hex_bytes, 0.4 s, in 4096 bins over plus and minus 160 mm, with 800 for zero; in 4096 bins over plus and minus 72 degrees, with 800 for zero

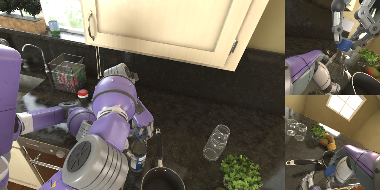R 38 492 405, 0 100 0, 76 0 -65, 22, tips 9 28 123, 25 63 125, 5 65 125, -10 43 56. L 41 610 401, 66 64 -39, -51 0 -86, 56, tips 15 -13 124, 21 -81 125, 5 -86 125, -12 -84 121. Camera 726, 5 62 78, 100 -9 0

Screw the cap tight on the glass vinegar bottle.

8048017FF800800800B8375B6AD86782689782D8078CF84A80080080080080080080080080092480D7FB800800800800800800800800800800
